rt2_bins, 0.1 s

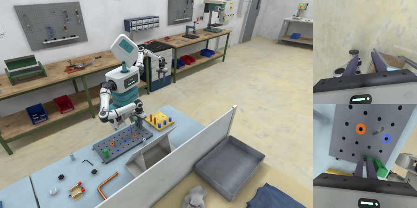R 401 -212 45, 0 -1 -100, -100 8 0, 12. L 201 470 183, 0 0 -100, 98 17 0, 50. Base. Camera 1252 -1160 1147, -47 68 -56, 83 56 -2

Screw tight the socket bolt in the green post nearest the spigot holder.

0 128 128 128 128 128 128 202 128 128 128 128 128 128 155 128 128 128
